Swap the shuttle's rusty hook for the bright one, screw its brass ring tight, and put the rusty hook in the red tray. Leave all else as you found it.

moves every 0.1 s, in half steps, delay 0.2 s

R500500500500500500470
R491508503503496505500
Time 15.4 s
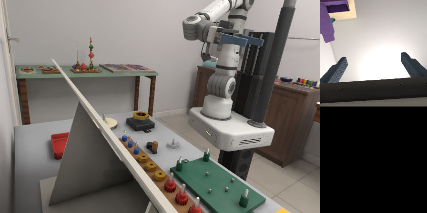C519 R567496409571513431570496571110e584449510

R477522507504492514500
R455540511507486525500
R436556515511480537500
R420570520513476544500
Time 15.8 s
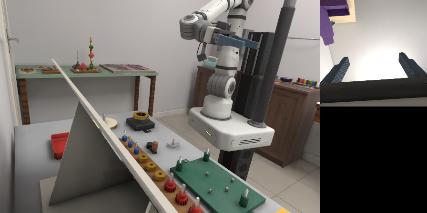C519 R564499410572519434568499574097e582449508

R412578524514472549500
R408580525515470551500
R404580524516470554500
R402580523516470554500
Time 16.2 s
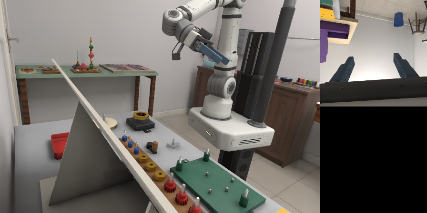C519 R544517415571553453548512587080e569450496

R402578525514472553500
R402578525514472553500
R400576524516472554500
R398576522516470554500
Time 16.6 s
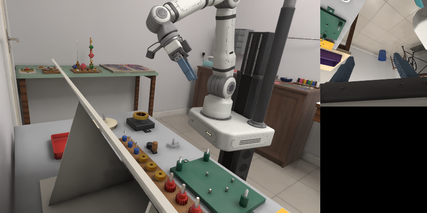C519 R523534420552581474522516596080e559452489

R398574522514470553500
R403568521513472550500
R410562519514474549500
R429550513510480539500
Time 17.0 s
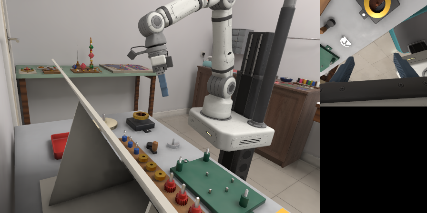C519 R501549425522597492496509600080e553454484

R451532507506486527500
R473518506503492516500
hold
R498502499501500503500
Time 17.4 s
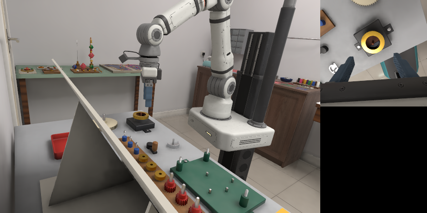C519 R489557428502600499484501599080e551456481

hold
R500500500499500502488
R498508499
R492524498500500500500
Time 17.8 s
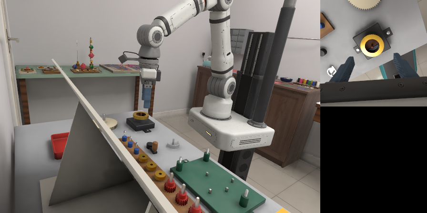C519 R489558428500600500484500599080e551456481

R485538493
R485544493
R490540497
R496534499
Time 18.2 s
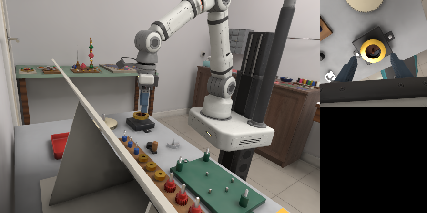C519 R486565426500600500484500599068e547458478

R498520499
R500508500
hold
R500500500500500500460
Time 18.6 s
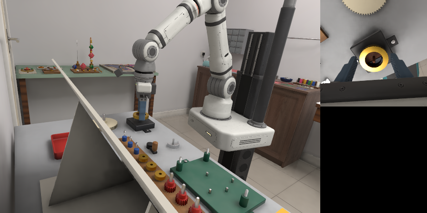C519 R486569426500600500484500599068e545459476

R500500500500500500460
R500500500500500500460
hold
R500498500500500500460
R500498500500500500490
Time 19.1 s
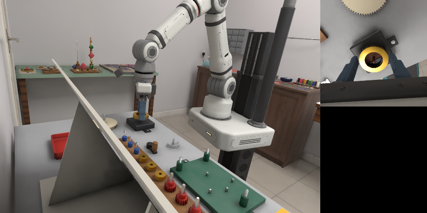C519 R486570426500600500484500599058e545459476

R500498500500500500490
R500498500500500500490
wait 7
R500496500
hold
hold
R500496500500458500500
R500496500500416500500
R500496500500396500500
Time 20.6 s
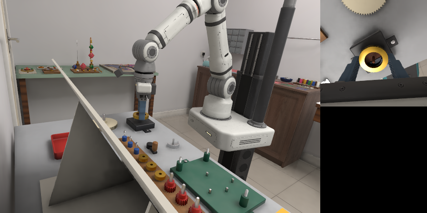C519 R485570426500600500473500596058e545459476

R500496500500394500500
R501496498500396500500
R501496498500396500500
R501496498501396498500
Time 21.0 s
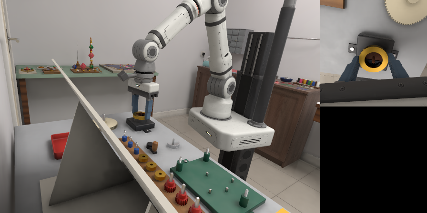C519 R486569426500600500414500551057e545459476

R501496498501396498500
R501496498498398499500
R501496498498398499500
R503496499499396497500
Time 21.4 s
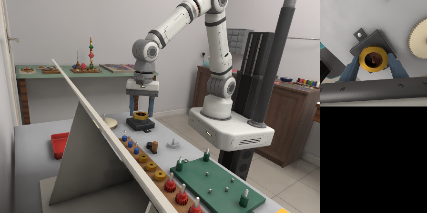C519 R485569426500600501403500477057e545459476

R503494499501396498500
R503494499501396498500
R503494499501396498500
R503494499498396499500
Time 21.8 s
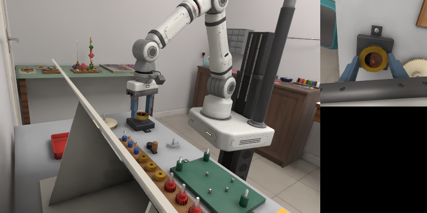C519 R485569426500600501438500421057e545459476

R502494501498398499500
R502494501501398498500
R502494501501404498500
R502494501500438500500
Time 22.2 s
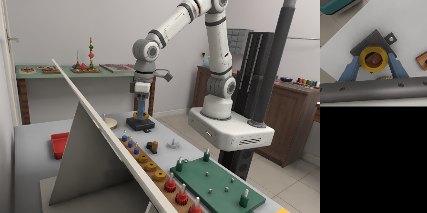C519 R485569426500600500519500402057e545459476

hold
R502494501500496500500
hold
hold
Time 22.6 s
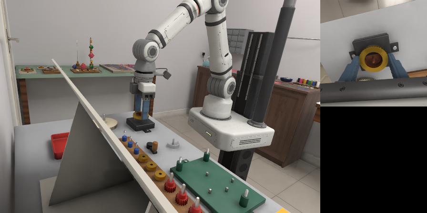C519 R485569426500600500545500411057e545459476

R502498501
hold
hold
hold
R500500500
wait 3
R500500500500500500510
R500500500500500500509
hold
hold
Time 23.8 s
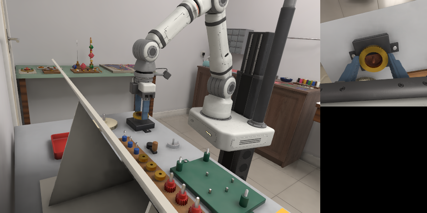C519 R485569426500600500545500411063e545459476

hold
R502498501500530500500
R502496501500574500500
R500496500500602500500
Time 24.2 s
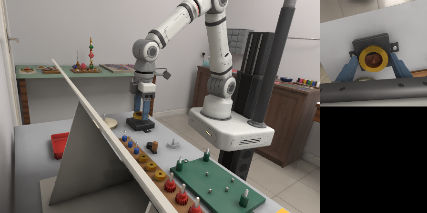C519 R486569426500600500538500407066e545459476

R500498500500610500500
R500500500500612500500
R500500500500612500500
R500500500500612500500
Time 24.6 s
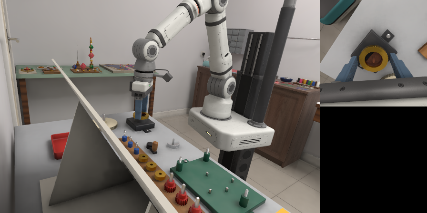C519 R486569426500600500461500408066e545459476

R500500500500612500500
R500498500502612501500
R500498500502612501500
R501500498500612500500
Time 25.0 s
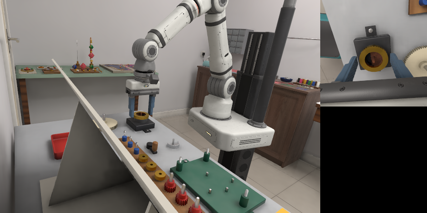C519 R486569426500600500406500467066e545459476

R502500501499610502500
R500500500500610500500
R500500500500612500500
R500500500500612500500
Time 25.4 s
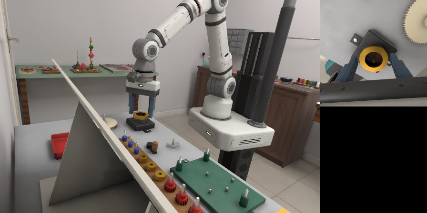C519 R486569426500600500411500546066e545459476

R502500501500612500500
R500500500500612500500
R500500500500612500500
R500500500500612500500
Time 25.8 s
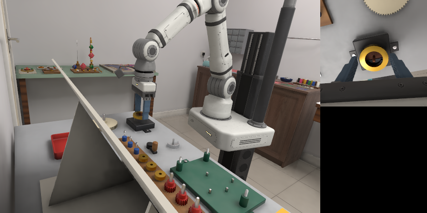C519 R486569426500600500475500597066e545459476

R500500500500612500500
R500500500502612501500
R500500500502612501500
R500500500499612502500
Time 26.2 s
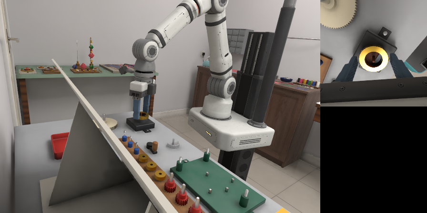C519 R486569426500600500554500584066e545459476

R500500500499612502500
R500498500500610500500
R500500500500610500500
R500500500500612500500
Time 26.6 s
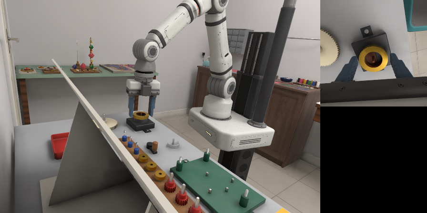C519 R486569426500600500599500517066e545459476

R502500501500612500500
R500500500500584500500
R500500500499538502500
hold
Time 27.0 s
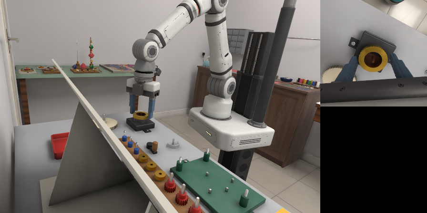C519 R486569426500600500584500445066e545459476

R500498500500500500460
R500500500500500500460
R500500500500500500460
R502500501500500500460
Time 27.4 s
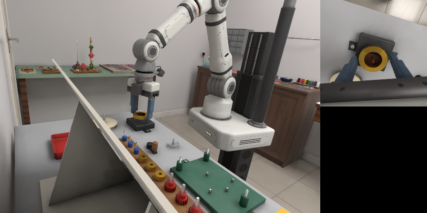C519 R486569426500600500581500442063e545459476

R502498501500500500460
R502498501500500500490
R502498501500498500490
R502498501501470498490
R502498501501428498500
R502498501500398500500
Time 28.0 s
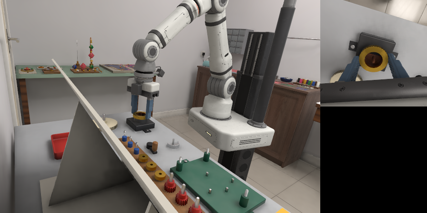C519 R485569426499600500583500444057e545459476

R502498501500388500500
R502498501501388498500
R502498501501388498500
R500498500500388500500
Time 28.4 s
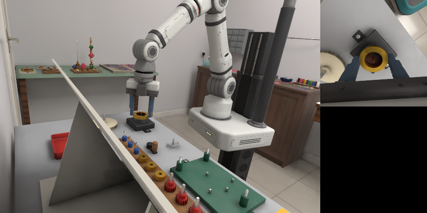C519 R485569426500600500599500515057e545459476

R500498500501388498500
R500498500501390498500
R500498500501390498500
R500496500501388498500
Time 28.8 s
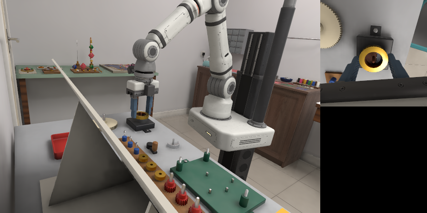C519 R486569426500600500556500583057e545459476

R500496500500388500500
R500496500500388500500
R500496500500388500500
R500496500500388500500
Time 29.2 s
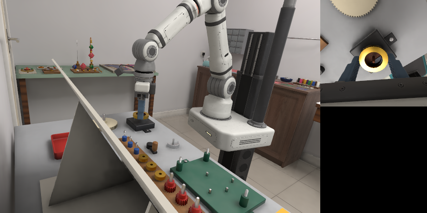C519 R486569426500600500478500597057e545459476

R500496500500388500500
R501496498500388500500
R501496498500388500500
R501496498500388500500
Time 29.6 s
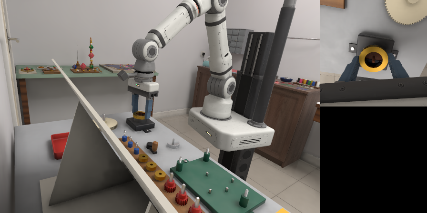C519 R486569426500600500413500549057e545459476

R501496498498388499500
R501496498498388499500
R501496498500388500500
R503496499500388500500
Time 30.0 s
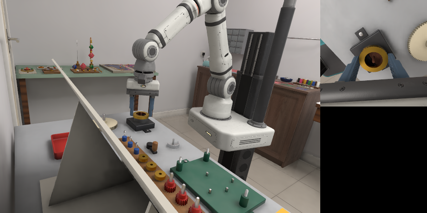C519 R485569426500600500405500469057e545459476

R503496499501388498500
R503496499501388498500
R503496499501388498500
R503496499501388498500
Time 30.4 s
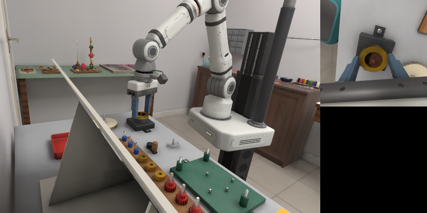C519 R485569426499600500449500414057e545459476

R502496501501388498500
R502496501501416498500
R502496501500462500500
hold
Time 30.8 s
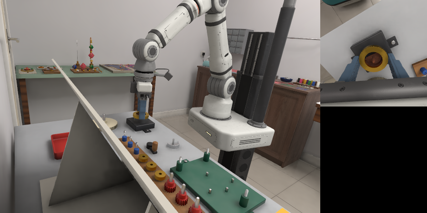C519 R485569426500600500537500407057e545459476

hold
R500500500
hold
hold
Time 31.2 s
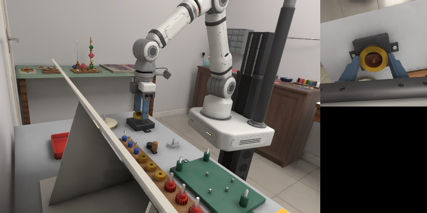C519 R485569426499600500545500411057e545459476

hold
R500500500500500500510
R500500500500500500509
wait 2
R502498501500504500500
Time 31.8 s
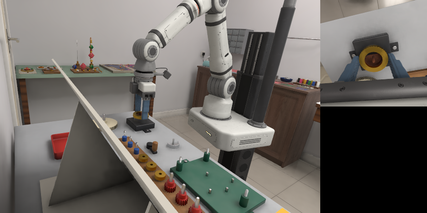C519 R485569426499600500545500411066e545459476

R502498501500542500500
R500496500500584500500
R500498500500606500500
R500498500500612500500
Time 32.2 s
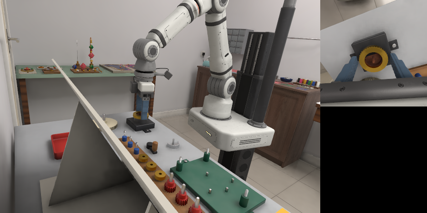C519 R486569426500600500516500401066e545459476

R500500500500612500500
R500500500500612500500
R500500500500612500500
R502500501500612500500
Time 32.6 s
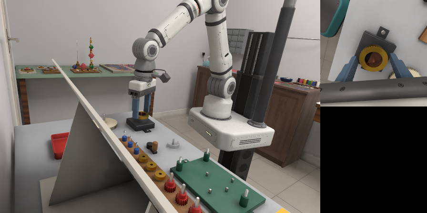C519 R486569426500600500438500422066e545459476

R500500500500612500500
R500500500500612500500
R500500500502610501500
R500500500502610501500
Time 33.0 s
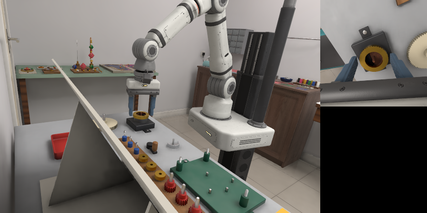C519 R486569426500600500400500493066e545459476

R501500498500612500500
R500500500500612500500
R500500500500612500500
R500500500499612502500
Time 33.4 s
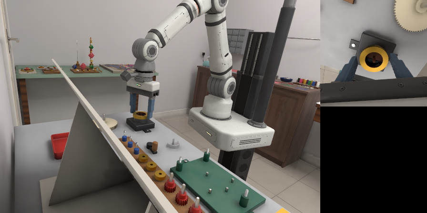C519 R486569426500600500427500568066e545459476

R502500501499612502500
R502498501500612500500
R500498500500612500500
R498500499500612500500
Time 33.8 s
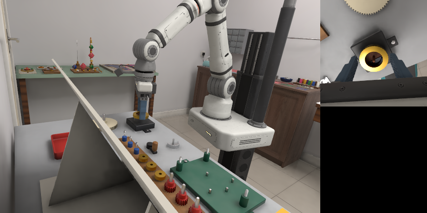C519 R486569426500600500501500600066e545459476

R500500500500612500500
R500500500500612500500
R500500500500612500500
R500500500500610500500
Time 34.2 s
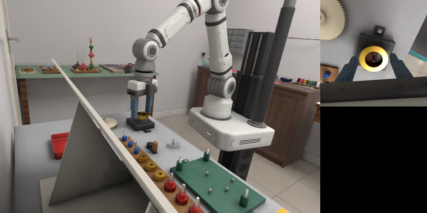C519 R486569426500600500575500566066e545459476

R500500500500610500500
R500500500500612500500
R500500500501612503500
R500500500501606503500
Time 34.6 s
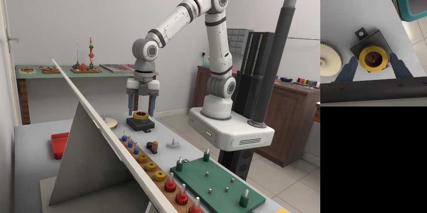C519 R486569426500600500600500490066e545459476

R502500501500570500500
R499500502500528500500
hold
R500500500500500500460
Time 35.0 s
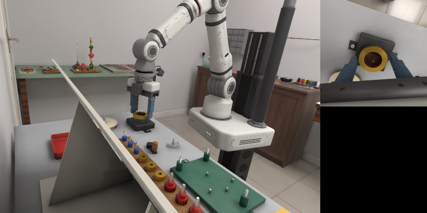C519 R486569426500600500581500442066e545459476

R502498501500500500460
R500498500500500500460
R500500500500498500460
R501500498500498500490
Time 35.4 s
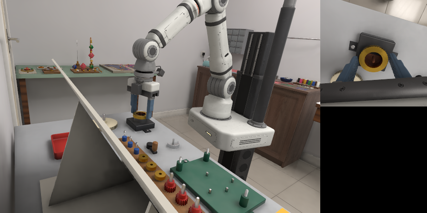C519 R486569427500600500581500442058e545459476

R501500498500500500490
R501500498500496500490
R501500498498458499500
R501500498498416499500
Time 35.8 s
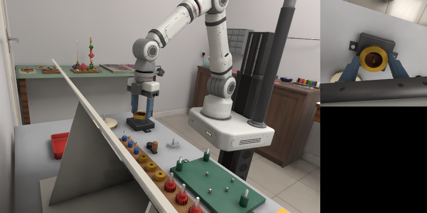C519 R486569427500600500582500443057e545459476

R501500498500394500500
R501500498501388498500
R501500498501386498500
R501500498499386497500
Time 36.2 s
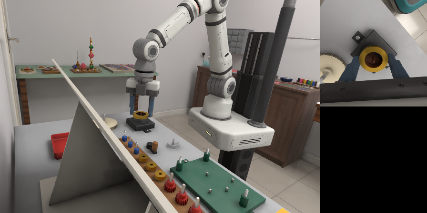C519 R485569427499600500600501509058e545459476

R501498498499388497500
R503498499499388497500
R503498499501386498500
R503498499501386498500
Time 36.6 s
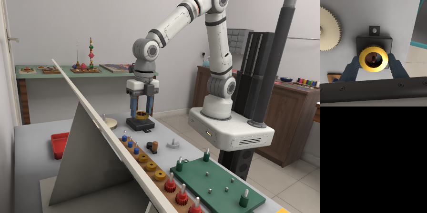C519 R485569426499600500568500573057e545459476

R503498499501388498500
R503498499501388498500
R503498499500388500500
R502498501500388500500
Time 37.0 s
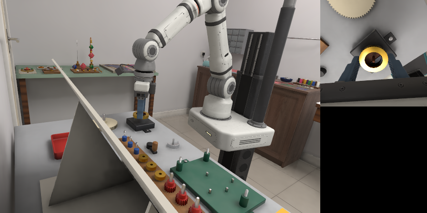C519 R485569426500600500482500598057e545459476

R502498501501386498500
R502498501501386498500
R502498501500388500500
R502498501500388500500
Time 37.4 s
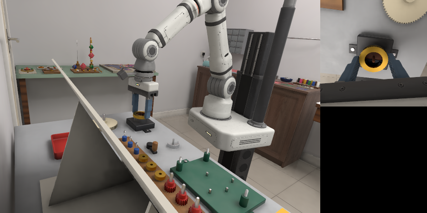C519 R485569426500600500421500561057e545459476

R502498501500388500500
R502498501500388500500
R502498501500388500500
R500498500500388500500
